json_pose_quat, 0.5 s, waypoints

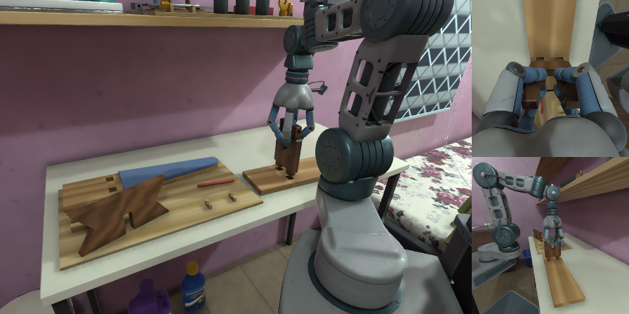R 230 -360 135, 0 2 -100, 6 100 2, 23, tips 0 -21 156, 21 0 157, 0 21 157, -21 0 156. Base. Camera 173 399 447, 24 -86 -45, -96 -29 3
{"arm": {"position": [0.230, -0.360, 0.135], "rotation": [0.002, 0.028, 1.000, 0.012], "gripper": 0.023, "thumb": [0.000, -0.021, 0.156], "index": [0.021, 0.000, 0.157], "middle": [0.000, 0.021, 0.157], "ring": [-0.021, 0.000, 0.156]}, "base": [0.000, 0.000, 0.000]}

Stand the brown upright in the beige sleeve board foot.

{"arm": {"position": [0.230, -0.361, 0.125], "gripper": 0.008, "thumb": [0.000, 0.003, 0.142], "index": [-0.020, 0.000, 0.125], "middle": [0.000, -0.020, 0.124], "ring": [0.019, 0.000, 0.126]}}
